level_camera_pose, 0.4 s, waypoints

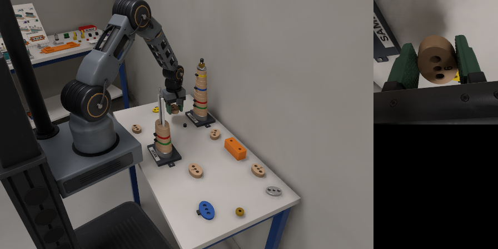R -57 657 1101, 1 100 0, -90 1 -44, 47. Base. Camera 723, 0 56 83, 100 0 0
R486664525501600500410501456047 B500500500

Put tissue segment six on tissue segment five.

R483631504500600500410500456042
